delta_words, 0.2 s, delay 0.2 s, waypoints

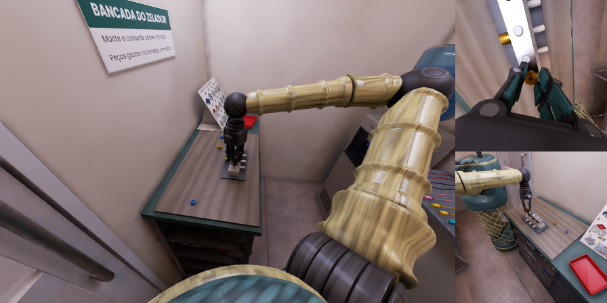R 29 425 501, 0 100 0, 76 0 -65, 24. Head -34 38. Camera 544, 0 62 79, 100 0 0

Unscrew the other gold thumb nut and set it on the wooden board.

R up 1 ccw 49 close 12 E505501
